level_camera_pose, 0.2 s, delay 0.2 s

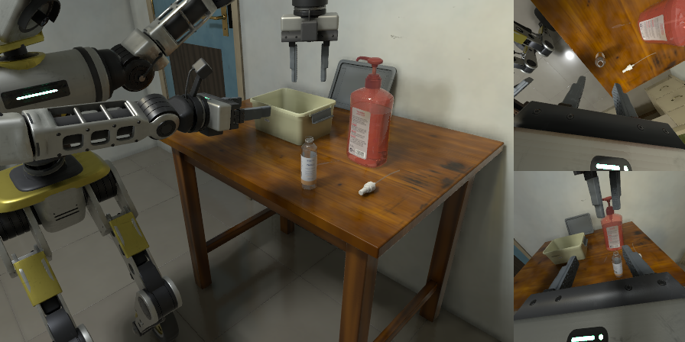R -27 249 738, 73 17 66, 67 0 -74, 80. L 100 206 799, 0 100 0, 99 0 -14, 50. Camera 482, -2 48 88, 100 5 0
R493562435573517566567500426080 L525552450500600500599500486050

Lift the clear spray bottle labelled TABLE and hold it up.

R493572434 L525561450500600500599500486050
